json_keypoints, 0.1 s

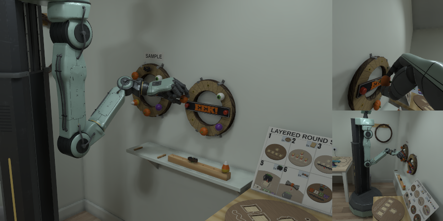R 475 278 307, 71 31 -63, 70 -31 64, 18, tips 20 31 148, 20 82 150, 8 54 76, -14 51 67. Camera 500 -1134 566, -7 97 -22, 100 7 1
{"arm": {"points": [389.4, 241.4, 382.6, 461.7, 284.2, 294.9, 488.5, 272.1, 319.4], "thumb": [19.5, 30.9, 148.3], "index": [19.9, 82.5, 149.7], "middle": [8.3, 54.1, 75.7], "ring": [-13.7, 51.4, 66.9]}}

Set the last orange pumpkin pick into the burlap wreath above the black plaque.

{"arm": {"points": [385.6, 241.2, 385.5, 470.0, 289.9, 314.6, 484.7, 280.6, 329.3], "thumb": [20.5, 40.0, 146.3], "index": [21.1, 72.8, 147.8], "middle": [8.3, 53.3, 76.2], "ring": [-13.7, 51.4, 66.8]}}
